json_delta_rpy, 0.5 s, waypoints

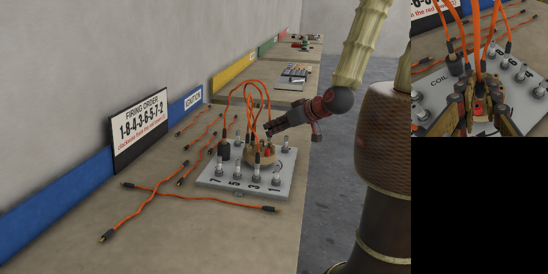R 536 48 171, 47 -68 -56, -82 -58 1, 13. Base. Camera 787 1130 572, -2 -93 -37, -100 2 1

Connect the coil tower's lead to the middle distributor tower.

{"arm": {"position": {"x": 22.7, "y": -35.0, "z": -14.1}, "rotation": {"roll": 0.4, "pitch": -0.2, "yaw": 0.6}, "grip": 0.00}, "base": {"forward": -0.1, "left": -0.2, "turn_left": 0.0}}
